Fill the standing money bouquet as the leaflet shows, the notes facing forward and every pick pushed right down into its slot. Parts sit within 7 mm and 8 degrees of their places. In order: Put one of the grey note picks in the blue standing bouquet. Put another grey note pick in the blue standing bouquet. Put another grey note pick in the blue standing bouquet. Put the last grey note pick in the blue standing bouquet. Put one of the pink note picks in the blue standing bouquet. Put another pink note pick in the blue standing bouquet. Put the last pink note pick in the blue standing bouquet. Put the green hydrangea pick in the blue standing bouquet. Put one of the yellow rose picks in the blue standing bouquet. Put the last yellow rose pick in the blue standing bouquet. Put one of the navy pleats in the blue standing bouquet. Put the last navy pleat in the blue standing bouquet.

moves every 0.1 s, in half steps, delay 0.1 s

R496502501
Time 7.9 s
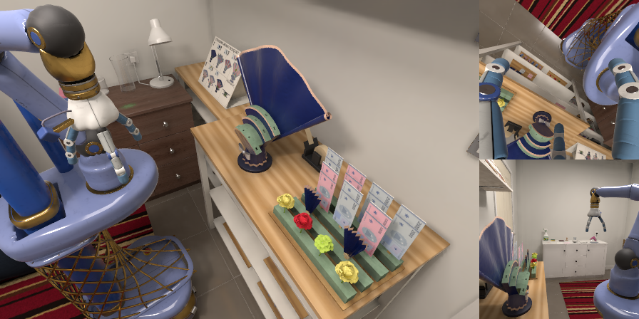C541 R428590361501600500443500582142t500418647i571541647m429541647e356543398

R496496501
R496482501e506480500
R496466501e506462500
R498458501e506452502
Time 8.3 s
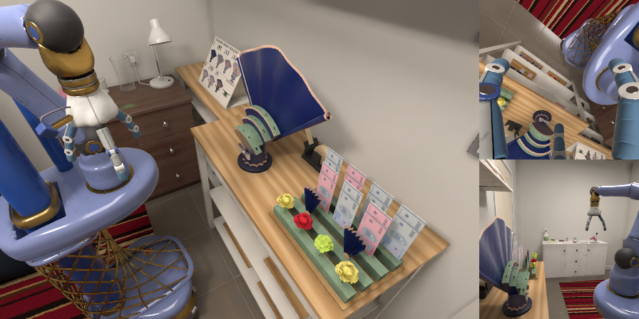C541 R429587362501600500443500582142t500418647i571541647m429541647e356542398

R496460501e504454501
R496472501e504464501
hold
hold
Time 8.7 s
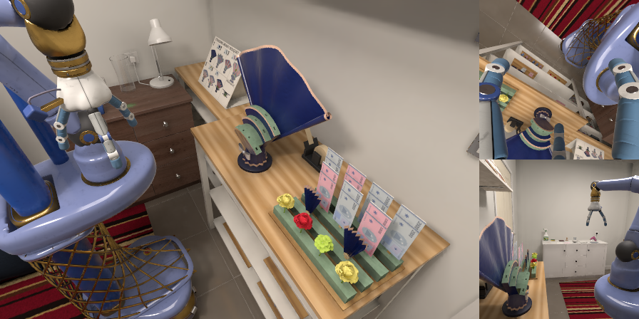C541 R428579361501600500443500582142t500418647i571541647m429541647e356533398

hold
hold
R509498511500506500500t500501500i499500500m501500500
R525498523500514500500t500507500i494497500m506497500
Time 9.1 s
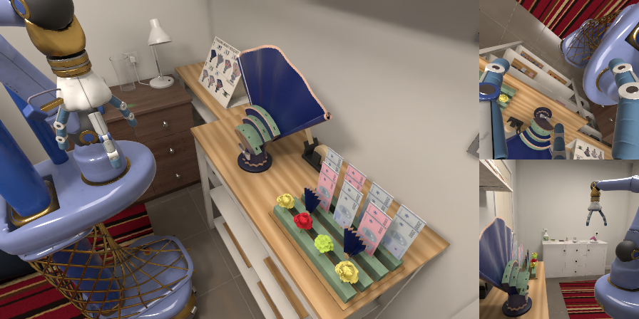C541 R428579361501600500443500582142t500418647i571541647m429541647e356533398

R545510541500522500500t500512500i490494500m510494500
R557524551500530500500t500511500i490494500m510494500
R567534558501534498500t500509499i491495499m509495499
R573538561501536498500t500506500i491495500m509495500
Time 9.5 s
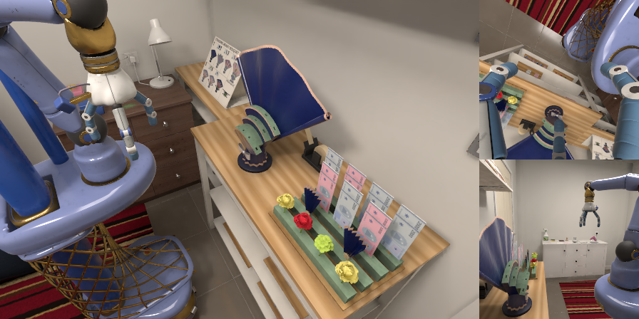C541 R437581369500600500456500590126t500429647i561535647m439535647e363530402

R572538563501538498500t500505500i491495500m509495500
R574540564501538498500t500505500i490494500m510494500
R572540563501536498500t500507500i490494500m510494500
R574540564501536498500t500508500i490494500m510494500
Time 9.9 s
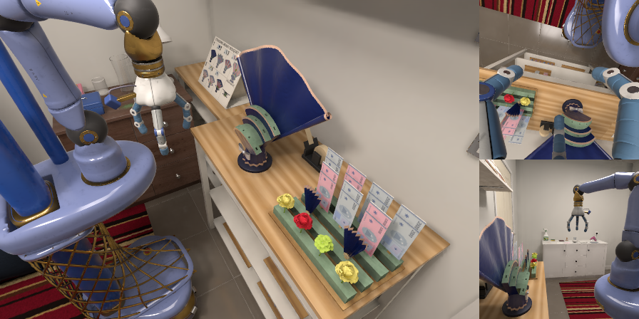C541 R455590383500600500485500599102t500437647i549529647m451529647e376527409

R574540564499538498500t500508500i490494500m510494500
R574540564499538498500t500508500i490494500m510494500
R574540564501538498500t500508500i490494500m510494500
R574538564501538498500t500509500i489494500m511494500
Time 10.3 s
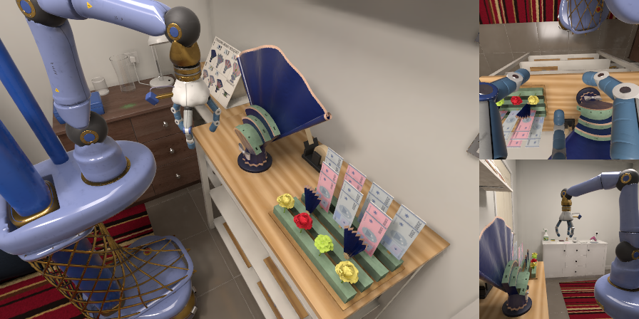C541 R471598396499600499512501599077t500447647i538522647m462522647e391527418

R572538563501536496500t500510500i489494500m511494500
R569538560501532496500t500512500i494497500m506496500
R559532551501526498500t500512500i495497500m505497500
R547526542501518498500t500512500i497498500m503498500
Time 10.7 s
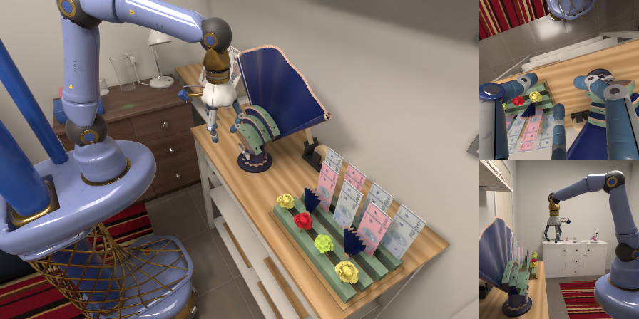C541 R485605407500600500534501594055t500458647i528516647m472516647e406530427

R525514523501510498500t500503500i495497499m505497499
R506504508t500511496i483490493m517490493
Rt500504500i499500500m501500500
Rt500508498i493496497m507496497
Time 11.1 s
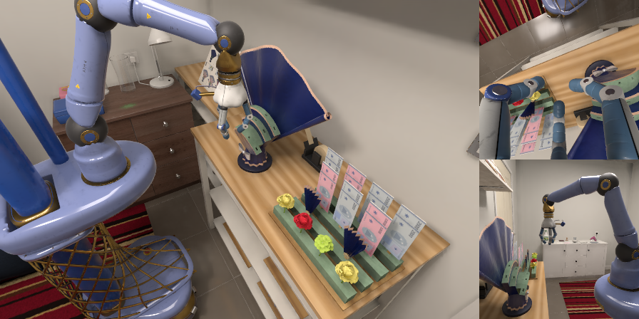C541 R492609413500600499542501591038t500468646i521512646m479512646e413533431

Rt500500502i508505503m492505503
Rt500499501
R494502500
hold
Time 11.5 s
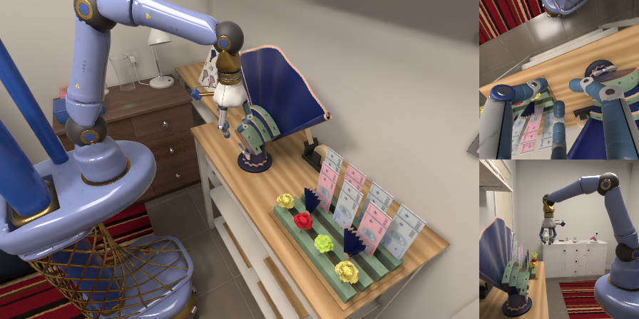C541 R492609413500600500542500591035t500473646i521513646m479512646e412533431

hold
hold
B501498499
B504491498
B509481496
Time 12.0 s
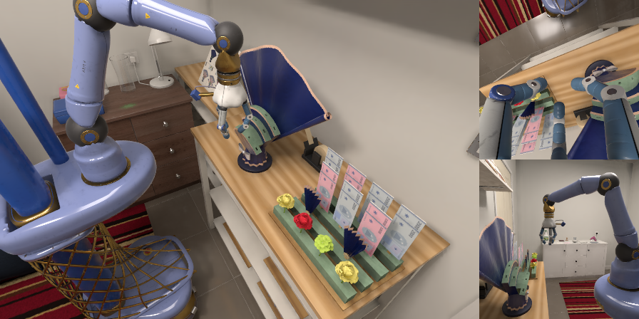C541 R492609412500600500542500591040t500472647i524514646m476514646e412533431

B514471493
B518462490
B521454488
B524448487
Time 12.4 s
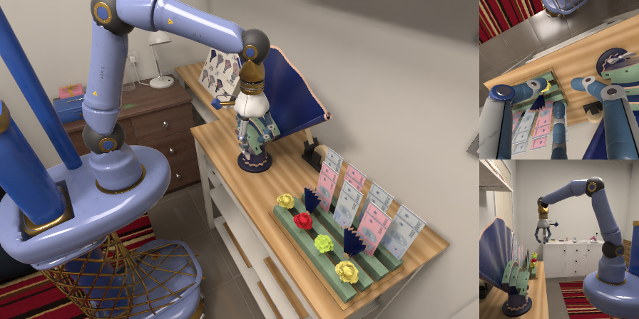C541 R507610401499600500545500589040t500472647i524514646m476514646e421532423

R489496503 B527443487
B529440487
B529436484
B528436484
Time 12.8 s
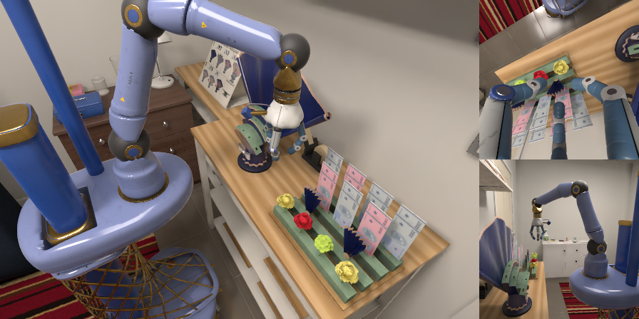C541 R527609383500600500548500588040t500472647i524514646m476514646e442531406

B529439485
B527444486
B524450487
B520457489
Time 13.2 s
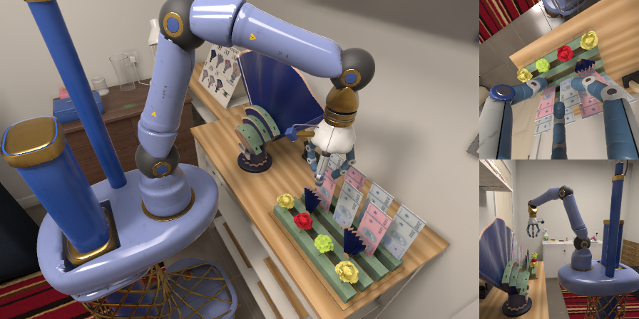C541 R550609362500600500552500585040t500472647i524514646m476514646e466531388

B516465491
B512474493
B508484496
hold
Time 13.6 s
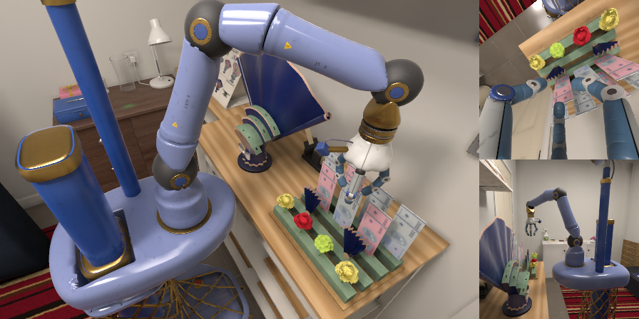C541 R561609350500600500554500584040t500472647i524514646m476514646e480531377

hold
hold
hold
R519506513500506500500
